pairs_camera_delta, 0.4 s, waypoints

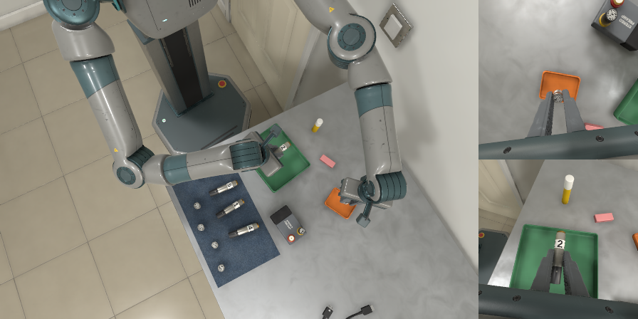R 121 -23 1000, 40 -5 91, 59 78 -21, 19. L 339 127 961, 0 26 97, -96 -28 8, 19. Camera 1906, 0 -26 -97

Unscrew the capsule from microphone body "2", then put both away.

R: position x=+0 y=+0 z=+0 grip=-19 | L: position x=+0 y=+12 z=+38 grip=-18
